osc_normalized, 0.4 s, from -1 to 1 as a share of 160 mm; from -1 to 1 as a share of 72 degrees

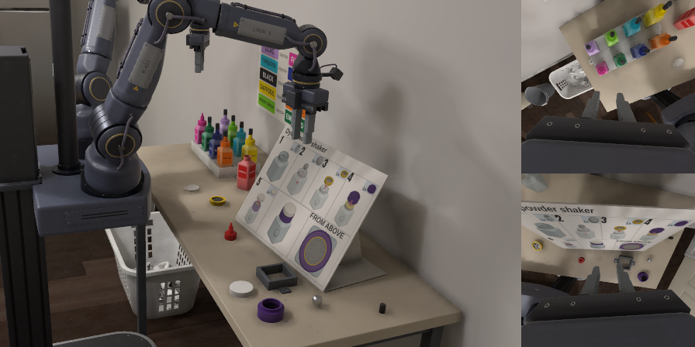R 461 -399 1152, 0 0 -100, 26 -97 0, 30. L 464 398 1152, 0 -1 -100, -50 -87 1, 30. Base. Camera -195 -1625 1582, 39 85 -36, 92 -39 6

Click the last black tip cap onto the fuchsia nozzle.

[0.000, -0.011, -0.004, 0.000, 0.000, 0.000, 0.45, 0.000, -0.011, 0.004, 0.000, 0.000, 0.000, 0.45, 0.000, -0.596, 0.000]
